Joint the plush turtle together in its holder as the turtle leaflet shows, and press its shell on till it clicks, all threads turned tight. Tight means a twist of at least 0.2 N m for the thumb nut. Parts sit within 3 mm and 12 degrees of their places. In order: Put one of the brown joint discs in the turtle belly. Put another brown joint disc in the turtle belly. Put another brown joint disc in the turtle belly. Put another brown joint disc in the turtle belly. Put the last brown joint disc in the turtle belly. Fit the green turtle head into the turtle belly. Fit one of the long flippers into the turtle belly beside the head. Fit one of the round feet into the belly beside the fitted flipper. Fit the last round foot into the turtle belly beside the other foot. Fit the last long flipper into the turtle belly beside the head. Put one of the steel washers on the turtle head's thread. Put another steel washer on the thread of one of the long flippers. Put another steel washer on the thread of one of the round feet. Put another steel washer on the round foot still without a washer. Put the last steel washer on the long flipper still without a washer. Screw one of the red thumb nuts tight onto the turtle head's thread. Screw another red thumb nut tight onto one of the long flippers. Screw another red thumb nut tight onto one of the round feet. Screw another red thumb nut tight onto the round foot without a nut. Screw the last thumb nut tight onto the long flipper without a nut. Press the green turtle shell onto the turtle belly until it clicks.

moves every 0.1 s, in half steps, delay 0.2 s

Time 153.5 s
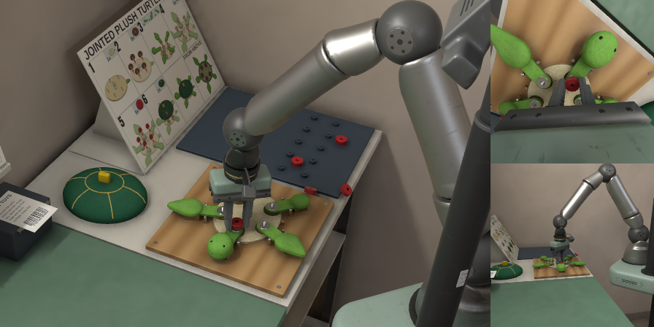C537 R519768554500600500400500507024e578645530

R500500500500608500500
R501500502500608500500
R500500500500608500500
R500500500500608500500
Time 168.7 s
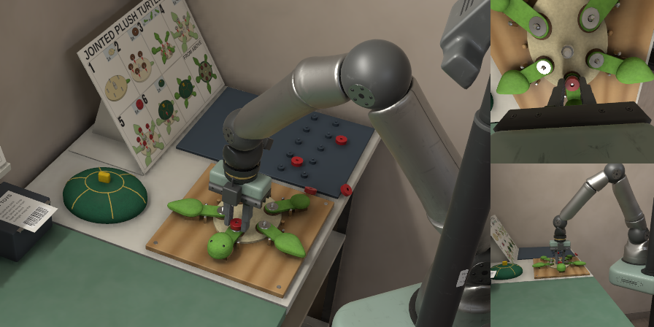C537 R519769554500600500588500452026e563648504

R502500499500596500500e477516466
R503500501500592500500
R500500500500556500492
R502500499500520500500
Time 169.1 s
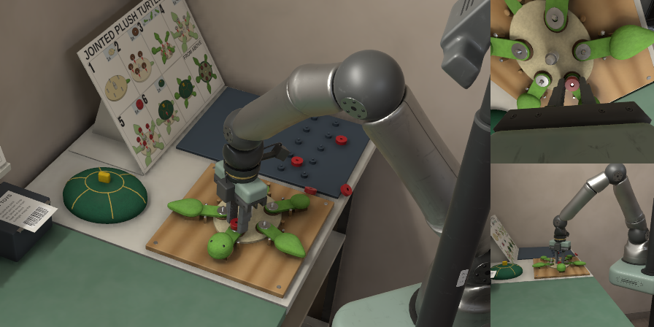C537 R519769554500600500544500410025e559651498

R502500499500506500492
hold
hold
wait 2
R502500499499534498500
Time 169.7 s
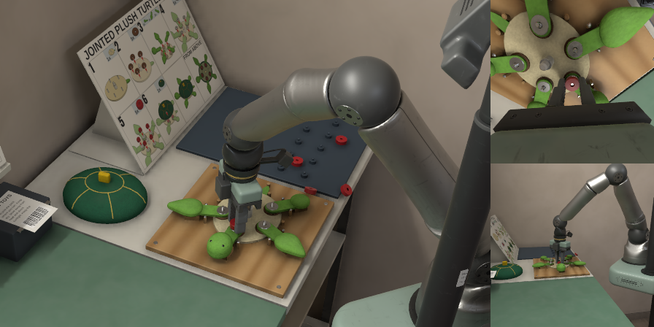C537 R519769554499600500537500407024e559651497

R502500499500562500500
R502500499500548500500
hold
hold
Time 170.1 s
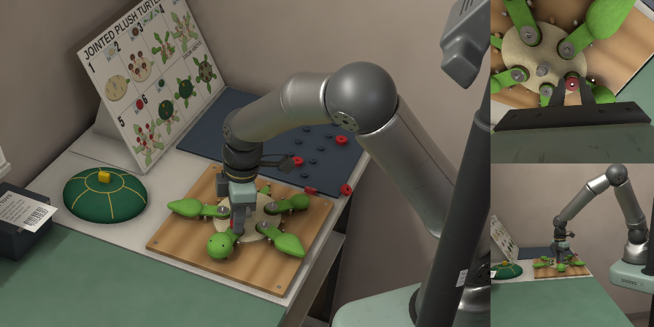C537 R519769554499600500510500400025e557653495

R502500499500504500510
R502500499500504500509
R500496500500502500505
R500476500
